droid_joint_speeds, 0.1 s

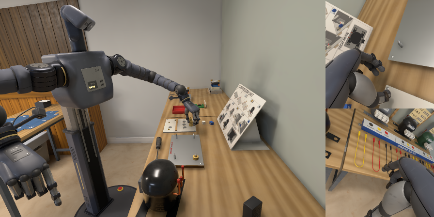R joints 73 102 -83 116 76 -44 21, 431 -480 230, 0 0 -100, 100 0 0, 72, tips 15 -12 123, 15 105 124, 6 43 74, -10 40 66, -22 39 60. L joints 19 67 -37 101 64 -42 2, 505 361 75, 0 0 -100, -92 40 0, 39, tips 15 -20 124, 24 -73 125, 6 -73 126, -10 -40 66, -21 -39 59. Torso joints 766. Base. Camera 873 -627 538, -48 82 -32, 88 48 -8

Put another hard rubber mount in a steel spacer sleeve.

[0.00, 0.00, 0.00, 0.00, 0.00, 0.00, 0.00, 0.26, 0.000, 0.000, 0.000, 0.000, 0.000, 0.000, 0.000, 0.000, 0.000, 0.000, 0.000, 0.000, 0.000, 0.000, 0.000, -0.32, 0.41, 0.04, -0.25, 0.85, 0.46, -0.77, 0.59, 0.000, 0.000, 0.000, 0.000, 0.000, 0.000, 0.000, 0.000, 0.000, 0.000, 0.000, 0.000, 0.000, 0.000, 0.000, 0.000, 0.000, 0.000, 0.00]
